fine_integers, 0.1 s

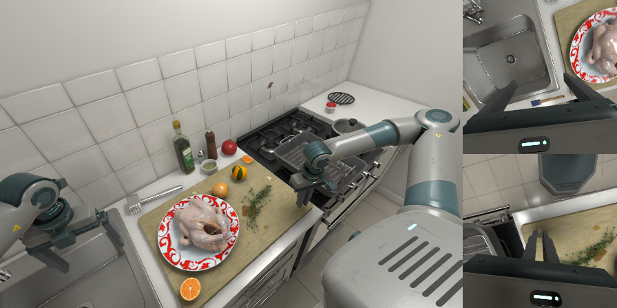R 423 -308 60, 1 0 -100, 23 97 1, 14. L 526 375 221, 0 0 -100, -3 -100 0, 126. Base. Camera 111 161 788, 66 -35 -67, -50 -86 -4
42347,-30840,6026,3683,31062,103,1429,52642,37526,22114,-31376,454,26,12575,0,0,0

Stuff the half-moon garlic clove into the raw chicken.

43242,-25539,8840,1888,30800,132,1083,52651,37554,22099,-31385,465,9,12575,-2,1,-3
